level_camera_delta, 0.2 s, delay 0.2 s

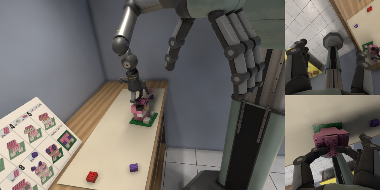R -67 430 759, 6 99 16, 39 -17 90, 17, tips 0 -20 129, 23 77 145, 0 15 131, -23 78 145. L 91 103 263, 0 100 0, -61 0 79, 126, tips 0 76 145, 23 -74 147, 0 -74 147, -23 -74 147. Base. Camera 555, -5 46 88, 99 11 0

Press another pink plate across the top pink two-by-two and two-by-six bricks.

R501506502500500500485t500506497i500501500m500491496r500500500 L500500500 B500500500
